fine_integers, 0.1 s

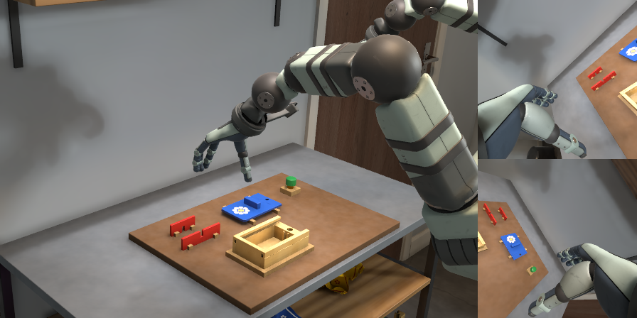R 475 -247 363, -1 0 -100, 100 0 -1, 81, tips 13 -10 103, 18 89 104, 3 90 105, -11 90 102. L 536 186 280, -1 0 -100, -100 0 1, 81, tips 13 10 103, 18 -89 104, 3 -89 105, -11 -90 102. Base. Camera -60 1135 771, 47 -79 -38, -85 -53 4
47468,-24711,36287,-22202,-22189,96,8060,1251,-1034,10329,1776,8898,10428,330,8961,10528,-1056,8989,10218,53555,18580,27950,22176,-22168,-58,8060,1259,1028,10332,1776,-8899,10427,337,-8948,10526,-1057,-9014,10209,0,0,0

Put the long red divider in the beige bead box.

47102,-24820,36438,-22205,-22194,49,8060,1251,-1032,10330,1776,8896,10428,329,8961,10529,-1056,8988,10219,53219,18472,28181,22194,-22193,-36,8060,1259,1028,10332,1776,-8899,10427,337,-8948,10526,-1057,-9014,10209,2390,1397,-304
